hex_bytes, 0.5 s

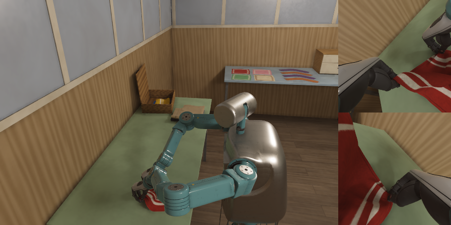R -154 1025 1145, 0 100 0, -99 0 17, 0, tips 16 38 124, 22 50 125, 4 46 125. L -172 942 959, 0 100 0, 95 0 -32, 0, tips 13 -45 124, 22 -48 125, 7 -50 125. Base. Camera 1040, -1 43 90, 100 3 0

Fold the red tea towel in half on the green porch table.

7CC7DC673800800800FFF800800800800800800800800800800800800800800800FFF800800800800800800800800800800800800
